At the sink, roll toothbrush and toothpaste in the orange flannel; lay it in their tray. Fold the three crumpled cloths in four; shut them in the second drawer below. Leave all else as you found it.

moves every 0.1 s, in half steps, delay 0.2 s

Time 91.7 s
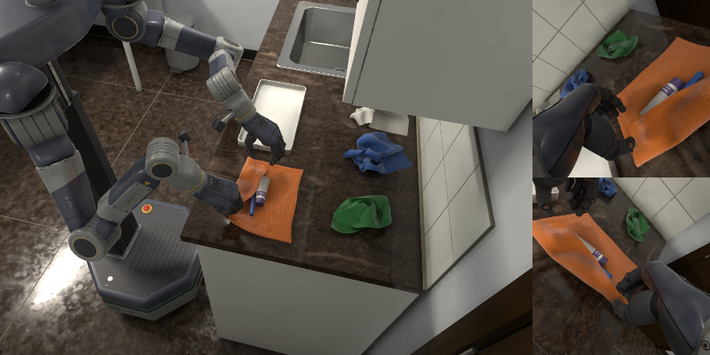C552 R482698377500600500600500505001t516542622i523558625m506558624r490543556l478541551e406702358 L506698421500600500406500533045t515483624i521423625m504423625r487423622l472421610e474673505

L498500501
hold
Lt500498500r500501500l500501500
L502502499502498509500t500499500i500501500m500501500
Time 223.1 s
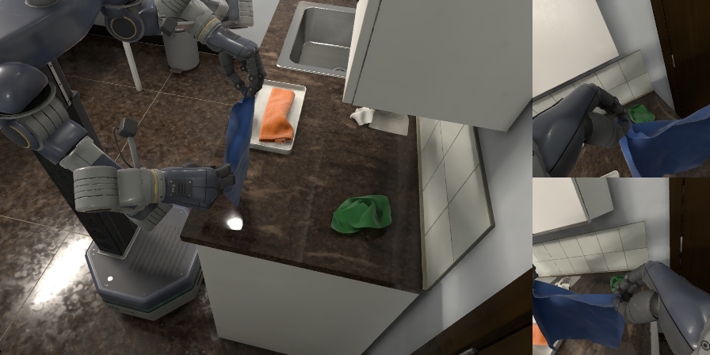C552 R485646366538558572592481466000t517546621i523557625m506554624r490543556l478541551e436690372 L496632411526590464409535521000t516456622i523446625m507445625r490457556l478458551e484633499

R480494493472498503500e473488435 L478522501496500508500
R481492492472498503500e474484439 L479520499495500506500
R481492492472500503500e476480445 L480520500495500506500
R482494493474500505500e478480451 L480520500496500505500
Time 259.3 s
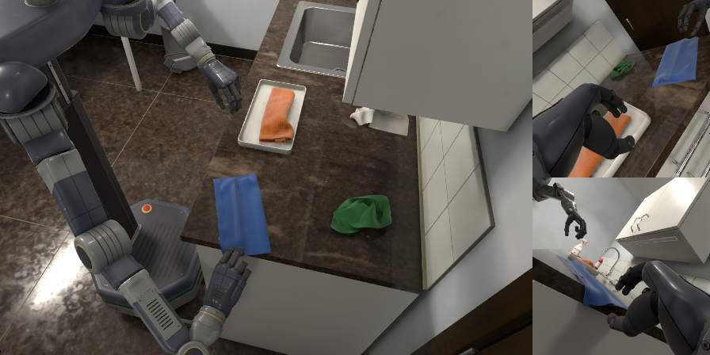C552 R491711347531557576521418553040t515519624i524574625m506574625r490540566l478539560e420685342 L479689463526594477430535562039t515480624i524426625m506426625r490460566l478461559e416658563

R508508527
R507504525
R505500524t500501500m500499500
R505498524i500499500
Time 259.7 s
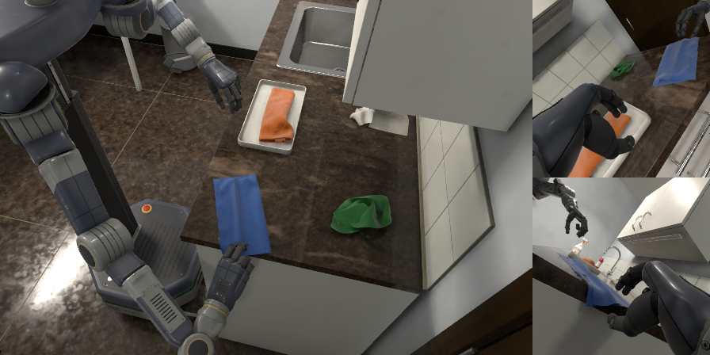C552 R493714352531557576521418553040t515519624i524574625m506574625r490540566l478539560e420688345 L479689463526594477430535562039t515480624i524426625m506426625r490460566l478461559e416657563

R507498522i500501500e495508506
R505498519t500504499i500498500m500498499r500500499l501500499
R501498512t500502500i500497500m500498500r500500501l501500500
R499498506t500503500i500499500m500498500r500501500
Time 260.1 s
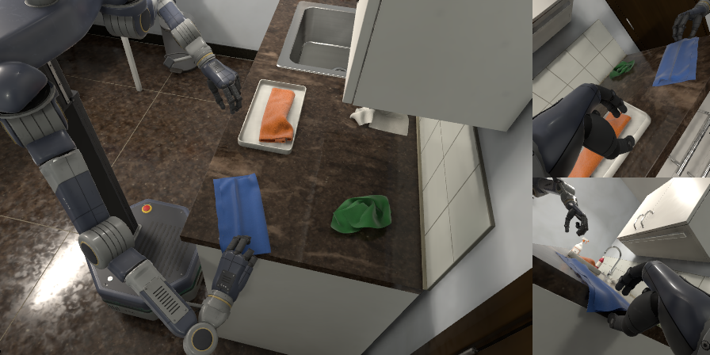C552 R494714356531557576521418553038t515520624i524574625m506573625r490540566l478539560e419691348 L479689463526594477430535562039t515480624i524426625m506426625r490460566l478461559e416657563

R498496501t500501500i500498500m500498500r500500501
R497492500i500499500m500499500r500500499
R496488498t500506499i500497500m500497499r500500498l500500498
R498488497t500507499i500497500m500497499r500500497
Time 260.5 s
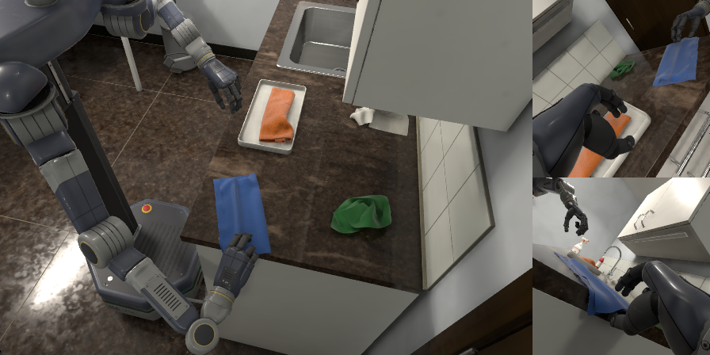C552 R495713358531557576521418553034t515523624i524572625m506571625r490540566l479539560e418692348 L479689463526594477430535562039t515480624i524426625m506426625r490460566l478461559e416657563

R498490497t500507499i500497499m500497499r500500497l500500497
R496492498t500506499i499496499m500496499r500500497
R496494498t500503500i500498500m500498500r500500497l500500498
Rt500503500i500498500m500498500r500500497l500501498
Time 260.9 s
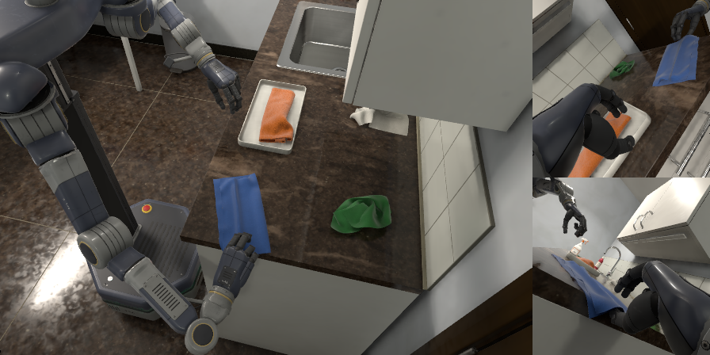C552 R495711358531557576521418553024t515529623i524569625m506568624r490540563l479540557e418692348 L479689463526594477430535562039t515480624i524426625m506426625r490460566l478461559e416657563

R498498497t500503500i500498500m500498500r500500497l500501498
R498500497t500505499i500496500m500496500l500501498
R496502498t499499502i500496501m500498502r500500506l500499505
R496502498t499499502i500498501m500498502
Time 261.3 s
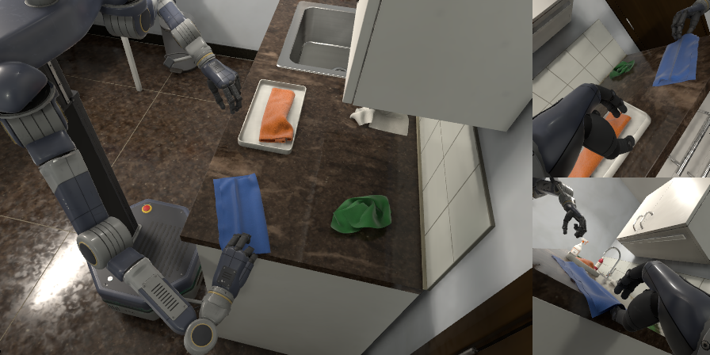C552 R494711357531557576521418553017t516533623i523566624m506565624r490540560l478540555e418692348 L479689463526594477430535562039t515480624i524426625m506426625r490460566l478461559e416657563

R496502498t500499502i500497501m500497501
R498502497t500504500i500495500m500494500
Ri500494500
Rt500505499i500498499m500498499
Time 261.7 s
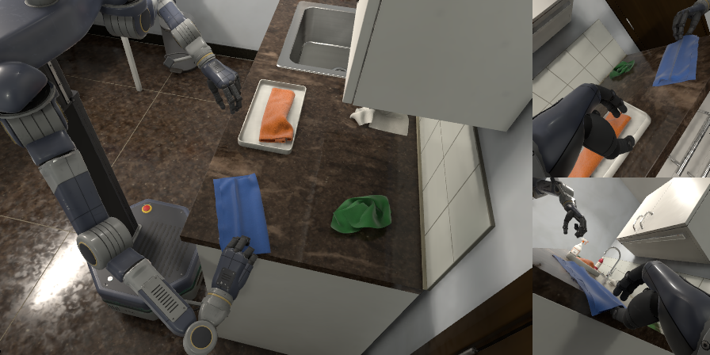C552 R494711357531557576521418553014t515533625i523562626m506562626r490540565l478539559e418691348 L479689463526594477430535562039t515480624i524426625m506426625r490460566l478461559e416657563

Rt501509498i500496499m500496498r500500498l501500498
Rt500504500i500495500m500495500r500500501l501500500
R497500500i500497501m500496501r500500501
Rt500503501i500495500m500496501
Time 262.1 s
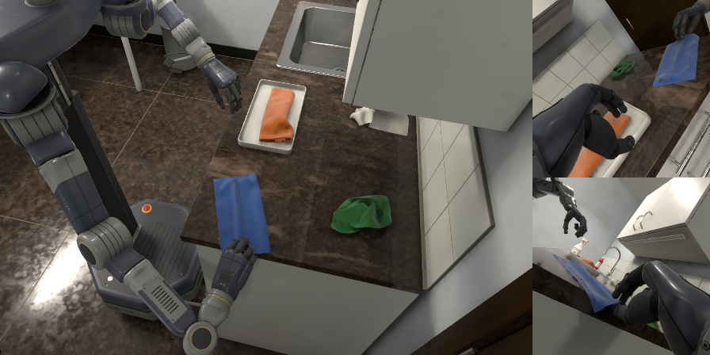C552 R494712356531557576521418553002t515539624i523557625m506557625r490540565l479539559e418691347 L479689463526594477430535562039t515480624i524426625m506426625r490460566l478461559e416657563

Rt500506500i500493499m500494499
Rt500507499m500493499
Rt500505498i499496498m499496498
Rt501513496i498494498m499494497r500500499l500500499
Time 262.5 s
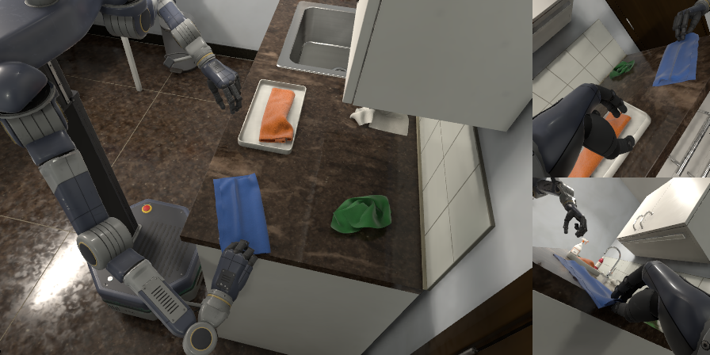C552 R494712356531557576521418553000t515539626i524554626m507553627r490540566l479539559e418691347 L479689463526594477430535562039t515480624i524426625m506426625r490460566l478461559e416657563

Rt501519494i497492497m499491495r500500497l500500497
Rt502521493i497490497m499490495
Rr500500497
Rr500500497l501500498
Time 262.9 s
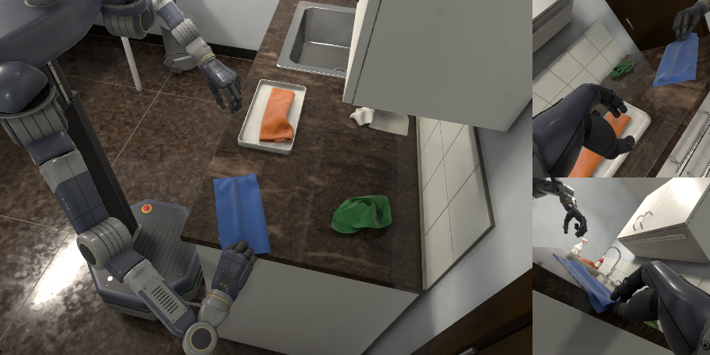C552 R494712356531557576521418553000t515538626i524552626m507552626r490540565l479539558e418691347 L479689463526594477430535562039t515480624i524426625m506426625r490460566l478461559e416657563

Rl501501498
Rr500500497l501501498
Rr500500497l500500498
Rl500500498
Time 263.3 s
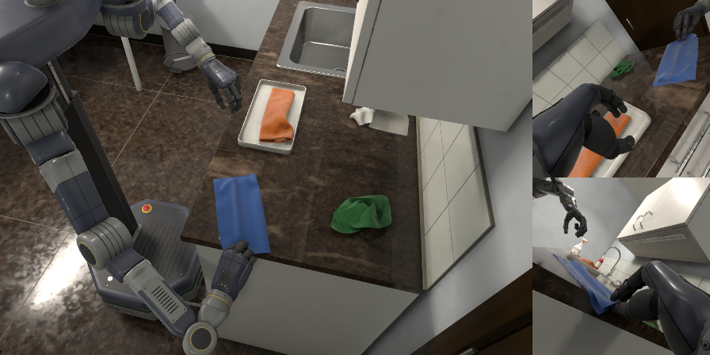C552 R494712356531557576521418553000t514538626i524551626m507552626r491540561l479540555e418691347 L479689463526594477430535562039t515480624i524426625m506426625r490460566l478461559e416657563

Rr499501497l500500498
Rl500501498
hold
Rr500501499l500501499
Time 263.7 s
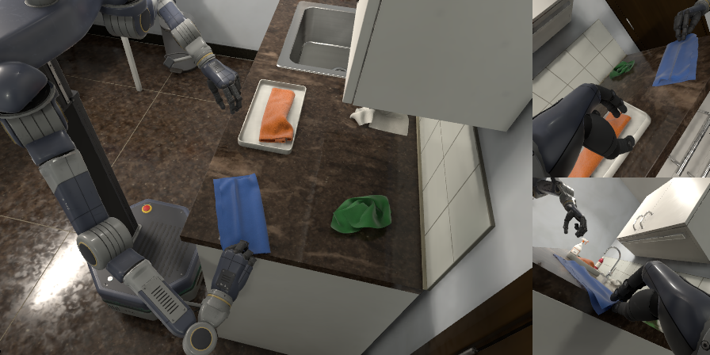C552 R494712356531557576521418553000t514538626i524551626m507552626r491540558l479540553e418691347 L479689463526594477430535562039t515480624i524426625m506426625r490460566l478461559e416657563

R497496502r500502499
R496492505497500500500l500501499
R498488507494500499500
R497484510492500499500
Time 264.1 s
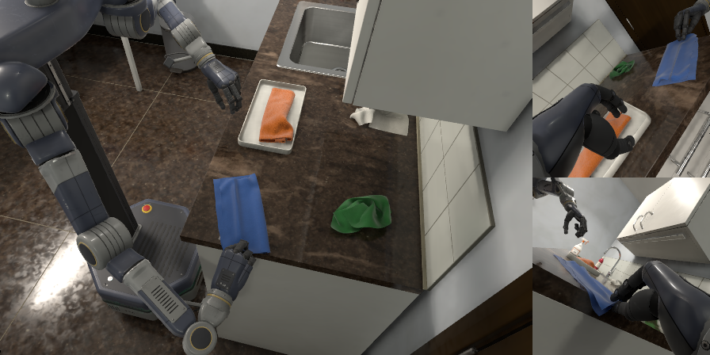C552 R494711356531558576521418553000t514539626i524551626m506552626r490542556l478542551e418691347 L479689463526594477430535562039t515480624i524426625m506426625r490460566l478461559e416657563

R496480511492500499500t502516494i498494497m499492496
R494480512493500498500t502515496i498494498m499493497r500500501l500499501
R496482511493500498500t502515495m499493496
R498486507494500499500t502511497i499495498m500494497
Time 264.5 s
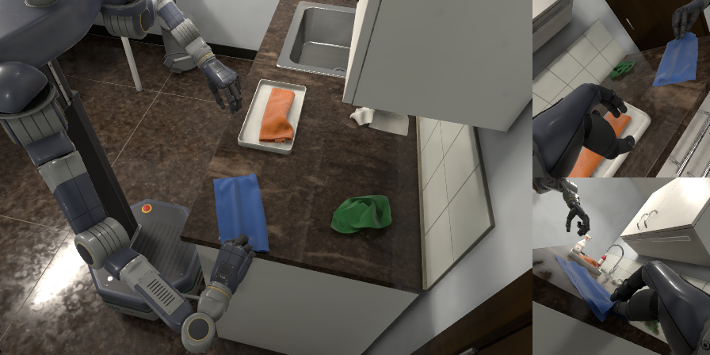C552 R494708358531562572521421558000t514540625i524551626m506552626r490543556l478542551e416693349 L479689463526594477430535562039t515480624i524426625m506426625r490460566l478461559e416657563

R498492504
R497496502499500498500l501500501
Rr500500501
Rt501512497
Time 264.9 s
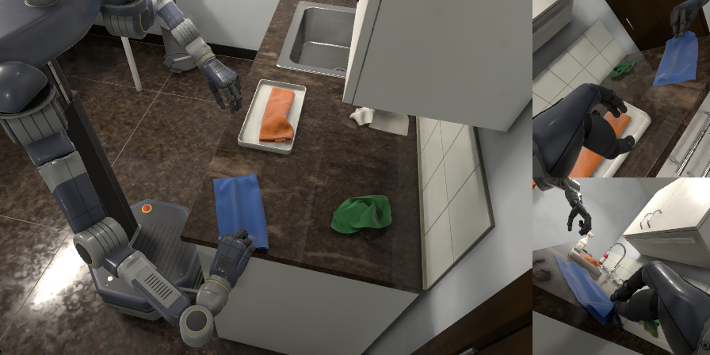C552 R493706359531564570520423561000t514539626i524550625m507552627r490542557l478541552e414695350 L479689463526594477430535562039t515480624i524426625m506426625r490460566l478461559e416657563

hold
R497496502497500500500
R497486510492500499500
R495478516488500497500
R493472523483500498500t502513496
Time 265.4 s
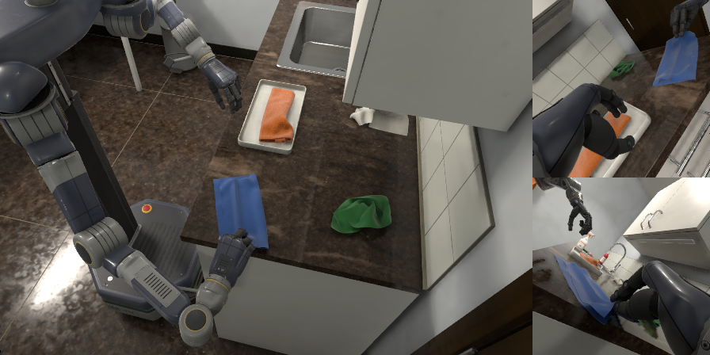C552 R493706359532564570520424561000t514539626i524549625m507552627r490542558l479541553e414695350 L479689463526594477430535562039t515480624i524426625m506426625r490460566l478461559e416657563

R492470529480500497500
R492470529479500496500
R493474528481500495500
R492478529481498495500
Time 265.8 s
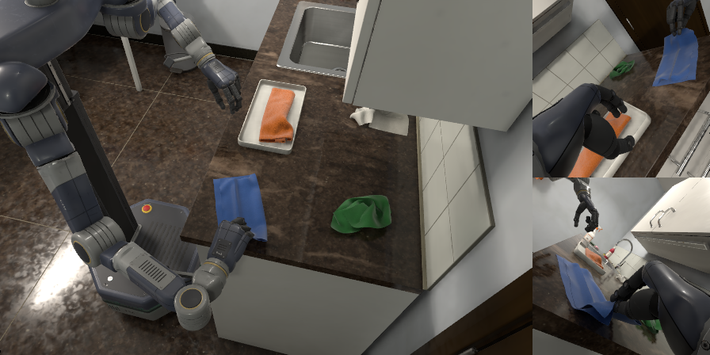C552 R492700364533572561519432571000t514539626i524549625m507552627r490542558l479541553e411697352 L479689463526594477430535562039t515480624i524426625m506426625r490460566l478461559e416657563

R492478529479498496500e492502499
R493478530479500496500
R491480532479500496500
R491482532478500494500
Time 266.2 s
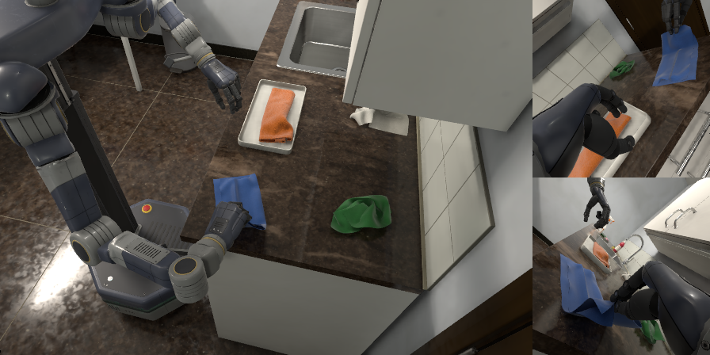C552 R491696370536580549516444581000t514539626i524549625m507552627r490542558l479541553e410698352 L479689463526594477430535562039t515480624i524426625m506426625r490460566l478461559e416657563

R491484532478500494500
R491486532479500496500
R491488532479500496500
R491490532479500496500
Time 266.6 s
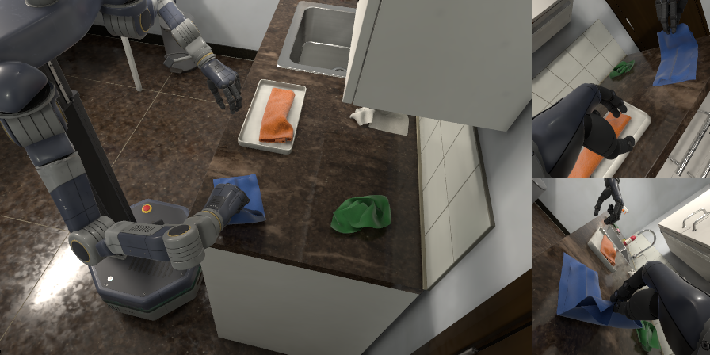C552 R490692376539585534514458589000t514539626i524549625m507552627r490542558l479541553e409699353 L479689463526594477430535562039t515480624i524426625m506426625r490460566l478461559e416657563

R491496532482500496500
R491502532482500496500
R491508532479500496500
R490514533479498496500
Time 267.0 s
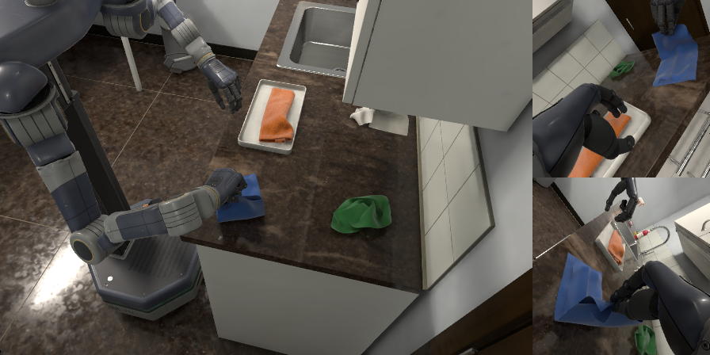C552 R489690383541589521513472595000t514539626i524549625m507552627r490542558l479541553e409699354 L479689463526594477430535562039t515480624i524426625m506426625r490460566l478461559e416657563

R490518533481500495500
R493518530482500496500
R492516526485500497500
R495514519489500498500
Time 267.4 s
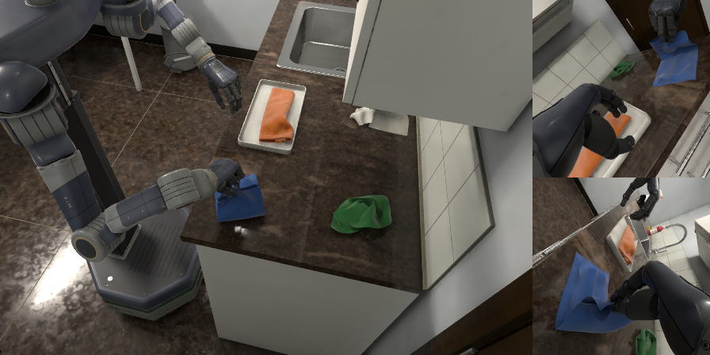C552 R487693390545589507512486598000t514539626i524549625m507552627r490542558l479541553e409701357 L479689463526594477430535562039t515480624i524426625m506426625r490460566l478461559e416657563

R496508511493500498500
R496504505
R497500500500500500500
hold
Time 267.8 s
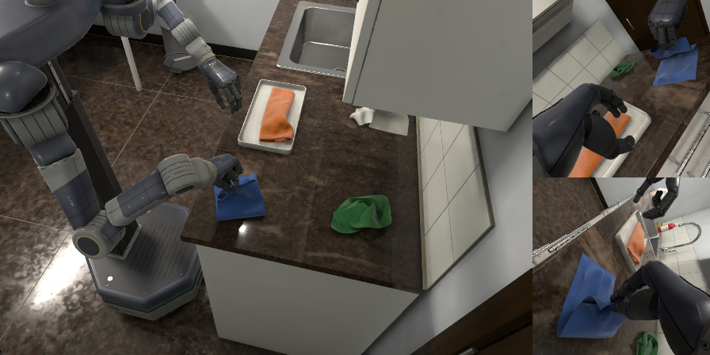C552 R486697394546589499512495599000t514539626i524549625m507552627r490542558l479541553e408702359 L479689463526594477430535562039t515480624i524426625m506426625r490460566l478461559e416657563

hold
hold
R496506511492500499500
R493512520485500497500
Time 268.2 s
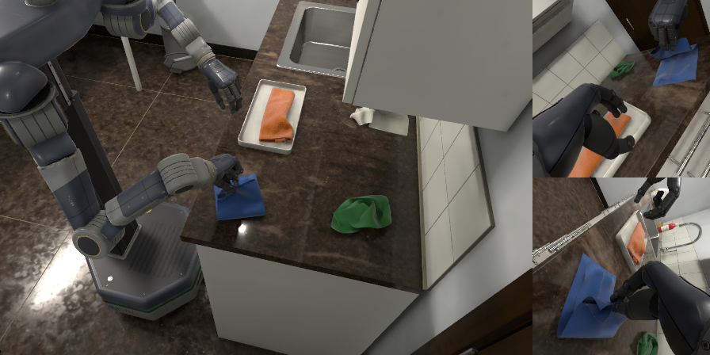C552 R486697394546589499512495599000t514539626i524549625m507552627r490542558l479541553e408702359 L479689463526594477430535562039t515480624i524426625m506426625r490460566l478461559e416657563

R492516529479500496500
R493520533476500495500
R493520533475500494500
R493518530476500495500e505500504
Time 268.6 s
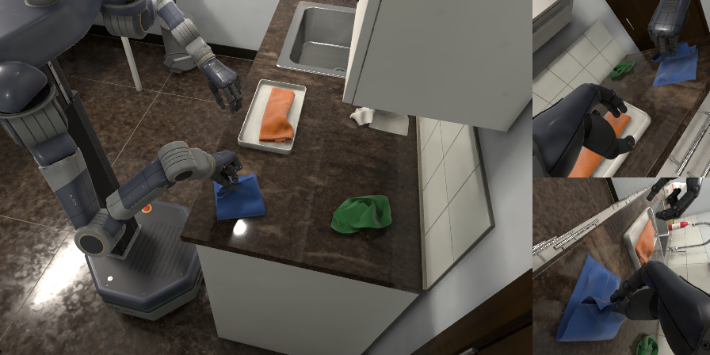C552 R486700398548587487512508599000t514539626i524549625m507552627r490542558l479541553e408703360 L479689463526594477430535562039t515480624i524426625m506426625r490460566l478461559e416657563

R492518526479500496500e507498502
R494518522482500496500
R495518519485500497500
R493516518485500497500
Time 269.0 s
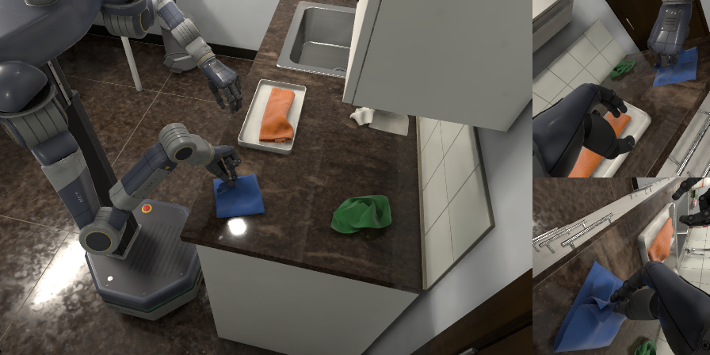C552 R485704404551582473513524596000t514539626i524549625m507552627r490542558l479541553e409703362 L479689463526594477430535562039t515480624i524426625m506426625r490460566l478461559e416657563

R495514516485500497500
R495514514488500497500
R496510511490500497500
R495506506493500498500
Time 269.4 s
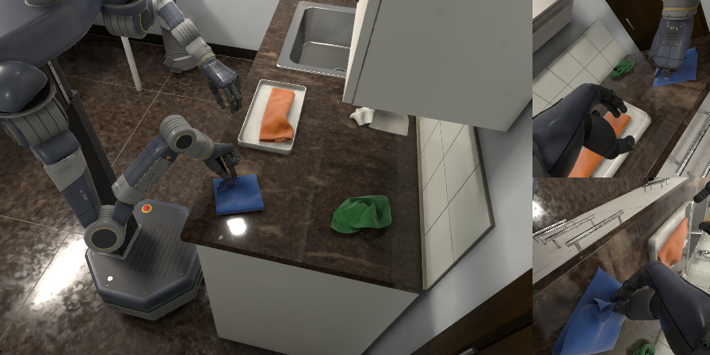C552 R484707408553577463514535593000t514539626i524549625m507552627r490542558l479541553e411703363 L479689463526594477430535562039t515480624i524426625m506426625r490460566l478461559e416657563

R497504502
hold
hold
hold
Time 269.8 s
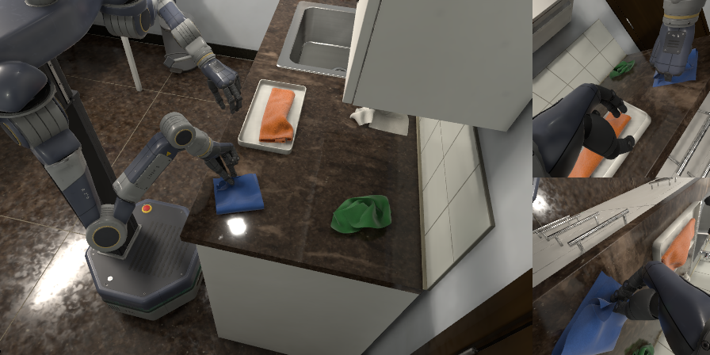C552 R484709409554574460514539591000t514539626i524549625m507552627r490542558l479541553e411703364 L479689463526594477430535562039t515480624i524426625m506426625r490460566l478461559e416657563

R499498498498498507500
R499498498495498514500
R502498499495498519500
R502498499495498524500
R501496502495498526500
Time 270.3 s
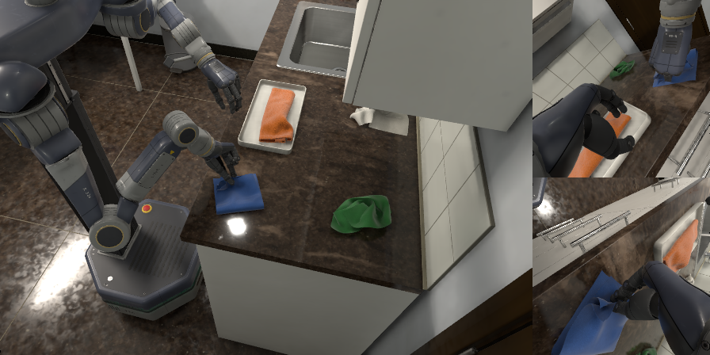C552 R484709409551576460512540591000t514539626i524549625m507552627r490542558l479541553e415702363 L479689463526594477430535562039t515480624i524426625m506426625r490460566l478461559e416657563

R501496502493498530500
R502496499493496530500
R502496499495496529500
R502498499493498528500e544464499
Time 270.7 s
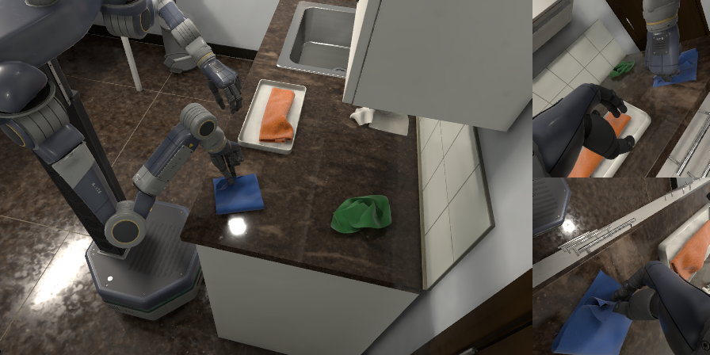C552 R484709409534583456501547589000t514539626i524549625m507552627r490542558l479541553e426695363 L479689463526594477430535562039t515480624i524426625m506426625r490460566l478461559e416658563

R500498500494498525500e542460493
R500498500496498518500e531466494
R500498500497500512500
R499500498498500507500
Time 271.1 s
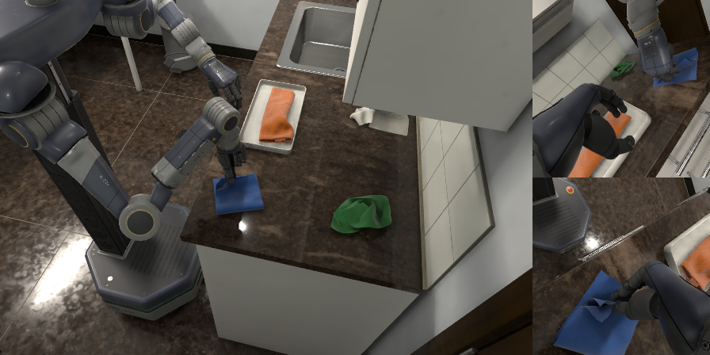C552 R484709409517586452488550586000t514539626i524549625m507552627r490542558l479541553e436687363 L479689463526594477430535562039t515480624i524426625m506426625r490460566l478461559e416658563

hold
hold
hold
R498498501490500497500e514480492
